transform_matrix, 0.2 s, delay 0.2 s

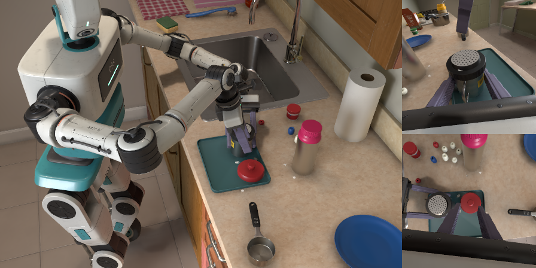R 556 -73 136, 32 11 -94, 17 -98 -5, 45. L 541 15 41, 15 -89 -43, -99 -17 1, 68. Base. Camera 557 -1013 1049, -10 72 -69, 99 15 0
right matrix: 0.931 0.170 0.322 0.556 0.143 -0.984 0.107 -0.073 0.335 -0.053 -0.941 0.136; gripper: 0.045
left matrix: 0.080 -0.985 0.152 0.541 -0.427 -0.172 -0.888 0.015 0.901 0.006 -0.435 0.041; gripper: 0.068
base: 0.000 0.000 0.000

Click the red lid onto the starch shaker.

right matrix: 0.803 0.358 0.477 0.554 0.293 -0.933 0.207 -0.087 0.520 -0.026 -0.854 0.112
left matrix: 0.080 -0.985 0.153 0.541 -0.428 -0.172 -0.887 0.015 0.900 0.006 -0.436 0.041; gripper: 0.059
